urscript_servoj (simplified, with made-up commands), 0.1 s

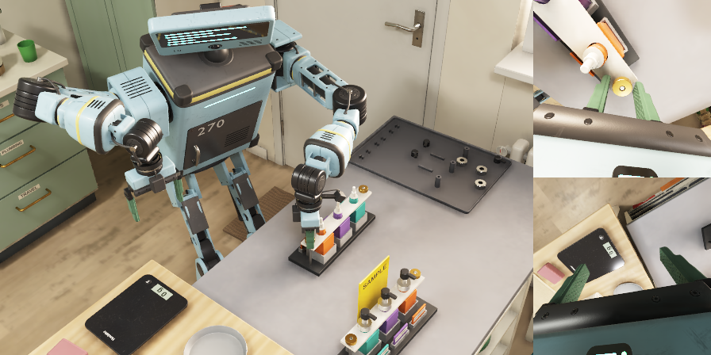R joints 9 125 25 116 123 -81 35, 403 -362 324, 0 0 -100, 0 100 0, 110. L joints 112 6 -96 70 -91 82 121, 553 -9 119, 1 -1 -100, 84 -55 2, 36. Torso joints 427. Base. Camera 1574 -738 1362, -67 40 -63, 55 83 -6
right: servoj([0.1536, 2.1787, 0.4298, 2.0195, 2.1386, -1.4058, 0.6174])
right: rq_move(0)
left: servoj([1.9492, 0.1024, -1.6688, 1.2228, -1.5862, 1.4394, 2.1168])
left: rq_move(170)
set_torso([0.427])
set_base([0.000, 0.000, 0.0000])

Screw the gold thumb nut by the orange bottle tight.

left: servoj([1.9462, 0.0950, -1.6644, 1.2118, -1.5898, 1.4516, 2.6021])
